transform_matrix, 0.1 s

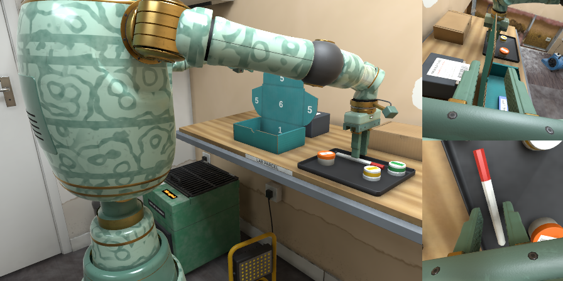R 597 -348 54, -2 -1 -100, -100 1 2, 28. L 628 107 268, -3 -96 -27, -100 2 2, 34. Base. Camera -241 -794 396, 55 77 -31, 80 -59 -5
right matrix: -0.008 -1.000 -0.017 0.597 -1.000 0.008 -0.015 -0.348 0.015 0.017 -1.000 0.054; gripper: 0.028
left matrix: 0.016 -0.999 -0.028 0.628 -0.266 0.023 -0.964 0.107 0.964 0.023 -0.266 0.268; gripper: 0.034
base: 0.000 0.000 0.000

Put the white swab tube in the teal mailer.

right matrix: -0.009 -1.000 -0.013 0.597 -1.000 0.009 -0.015 -0.348 0.015 0.013 -1.000 0.038
